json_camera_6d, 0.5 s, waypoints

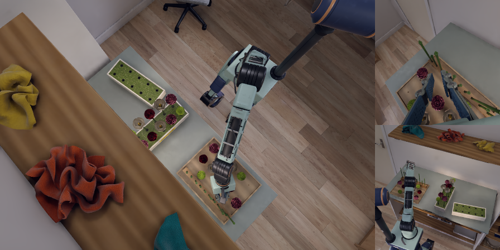R 168 353 987, 11 68 73, -98 20 -3, 22. Base. Camera 1260, 0 -18 -98
{"arm": {"position": [0.168, 0.353, 0.987], "rotation": [0.166, 0.709, -0.685, -0.980, 0.198, -0.032], "gripper": 0.022}, "base": [0.000, 0.000, 0.000]}

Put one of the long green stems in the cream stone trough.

{"arm": {"position": [0.158, 0.372, 0.990], "rotation": [0.189, 0.679, -0.710, -0.972, 0.232, -0.038], "gripper": 0.022}, "base": [0.000, 0.000, 0.000]}
